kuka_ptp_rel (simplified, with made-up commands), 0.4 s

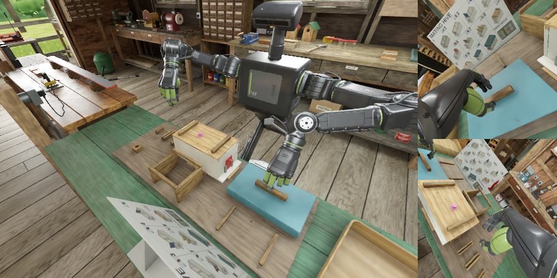R joints 124 68 -99 113 100 -70 19, 444 -246 253, 0 1 -100, 87 49 0, 26, tips 15 26 124, 24 68 126, 6 68 125, -10 40 66, -21 39 59. L joints 111 64 -112 123 -118 64 -113, 471 247 105, 0 0 -100, -100 1 0, 30, tips 15 -24 124, 24 -69 126, 6 -70 125, -10 -40 66, -21 -39 60. Torso joints 348. Base. Camera 917 359 646, -58 -51 -63, -64 77 -4

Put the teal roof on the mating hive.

R: PTP_REL {A1 0.03, A2 0.01, A3 0.03, A4 0.07, A5 -0.01, A6 -0.03, A7 0.06}
R: GRIP(26.4)
L: PTP_REL {A1 -1.07, A2 0.79, A3 -0.54, A4 -0.16, A5 -1.34, A6 -1.12, A7 -0.22}
L: GRIP(30.5)
